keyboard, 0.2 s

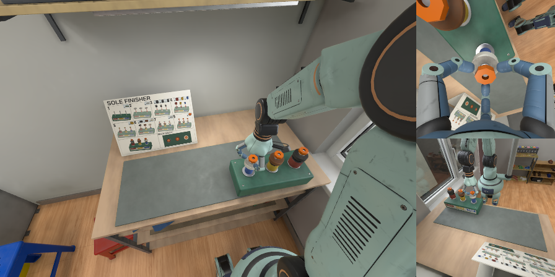R 177 545 350, -1 100 -1, -77 -1 -63, 44, tips 0 -30 133, 26 15 133, -26 15 133. Base. Camera 1534, 0 76 65, 100 0 0

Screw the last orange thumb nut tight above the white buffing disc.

> q24 x8 thumb 0 5 -2 index -6 -3 -3 middle 6 -3 -3
